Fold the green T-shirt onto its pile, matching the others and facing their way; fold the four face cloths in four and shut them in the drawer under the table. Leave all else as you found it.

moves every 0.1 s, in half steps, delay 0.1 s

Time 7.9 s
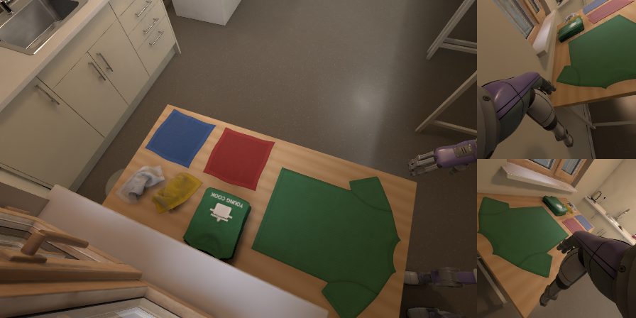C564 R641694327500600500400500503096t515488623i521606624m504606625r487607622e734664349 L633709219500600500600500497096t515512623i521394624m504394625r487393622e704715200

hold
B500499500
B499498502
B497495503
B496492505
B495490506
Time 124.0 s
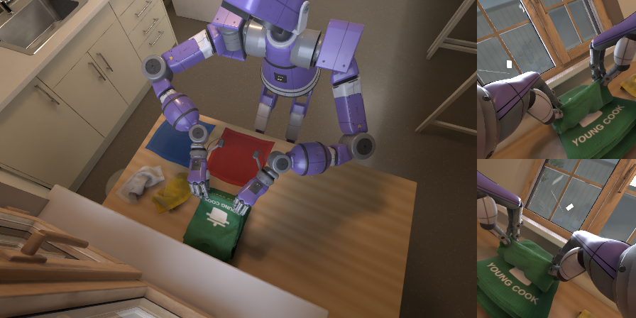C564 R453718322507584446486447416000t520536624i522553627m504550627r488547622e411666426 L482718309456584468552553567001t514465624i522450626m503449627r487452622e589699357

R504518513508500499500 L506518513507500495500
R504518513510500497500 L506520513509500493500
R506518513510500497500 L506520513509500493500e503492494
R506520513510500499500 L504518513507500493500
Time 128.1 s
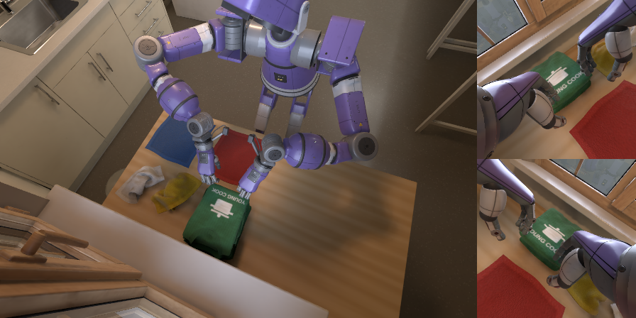C564 R462717344516599502483504401037t515521624i521573626m504573626r488573621e413641422 L491717332490599513561496579036t515479625i521427625m504427625r487427622e585686347

R501492504
hold
L500500500
hold
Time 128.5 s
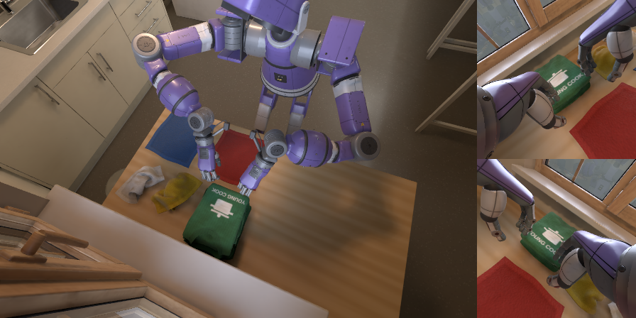C564 R463716345516599501483503401037t515521624i521573626m504573626r488573621e413641423 L492716332490599513561496579036t515479625i521427625m504427625r487427622e586686347

Re495520503
Re488544512
R500502500e488558514
Re492562513
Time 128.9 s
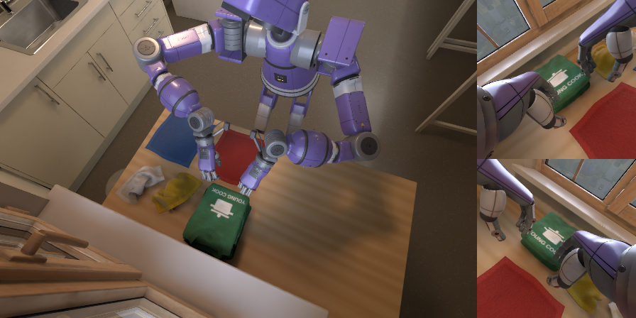C564 R463716345516599501483503401037t515521624i521573626m504573626r488573621e411648424 L492716332490599512561496579036t515479625i521427625m504427625r487427622e586685347

Re494560511
Re496562514
Re500562512
Re505560509
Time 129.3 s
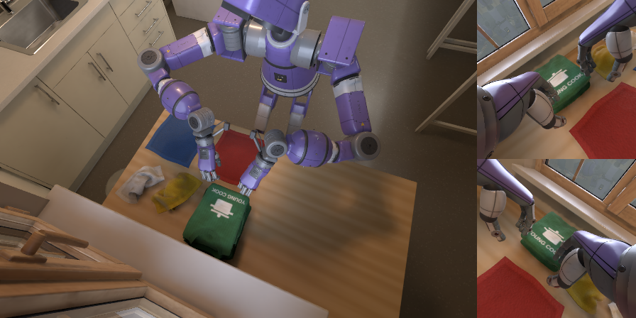C564 R463716345516599501483503401037t515521624i521573626m504573626r488573621e411662427 L492716332490599513561496579036t515479625i521427625m504427625r487427622e586686347

Re507560509
Re511562508
Re513562506
Re518562504
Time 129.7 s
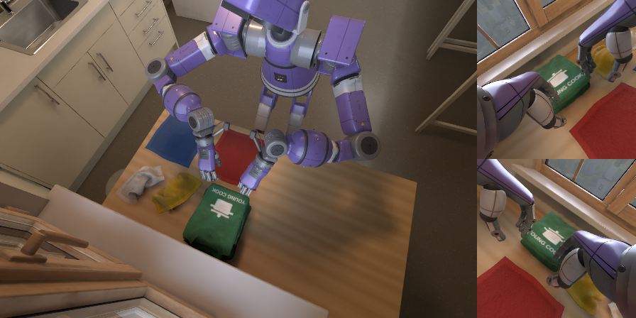C564 R462716345516599501483503401037t515521624i521573626m504573626r488573621e413675429 L492716332490599513561496579036t515479625i521427625m504427625r487427622e586686347

Re522562503
Re528564502
Re532566500
Re536564499
